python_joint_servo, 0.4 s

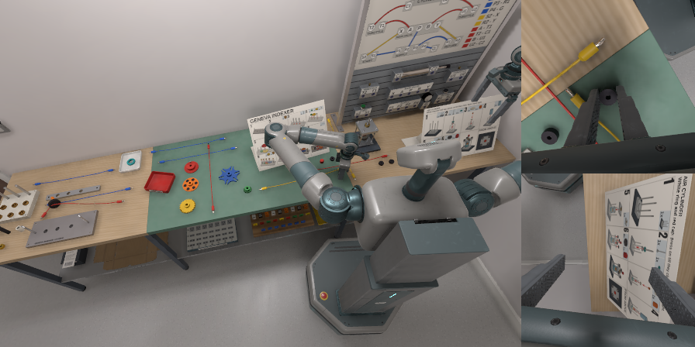R joints 152 63 -129 99 -62 105 -59, 484 -473 346, -1 0 -100, 100 0 -1, 128. L joints 88 31 -96 135 -97 86 -4, 408 98 18, 0 0 -100, -95 31 0, 25. Torso joints 607. Base. Camera -378 445 1192, 58 6 -82, -2 -100 -8
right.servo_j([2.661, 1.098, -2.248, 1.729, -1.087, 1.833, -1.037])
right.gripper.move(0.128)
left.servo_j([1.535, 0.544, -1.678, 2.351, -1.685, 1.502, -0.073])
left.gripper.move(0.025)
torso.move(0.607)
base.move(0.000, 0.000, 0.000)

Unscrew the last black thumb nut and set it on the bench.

left.servo_j([1.528, 0.543, -1.683, 2.352, -1.698, 1.500, -0.075])
left.gripper.move(0.038)
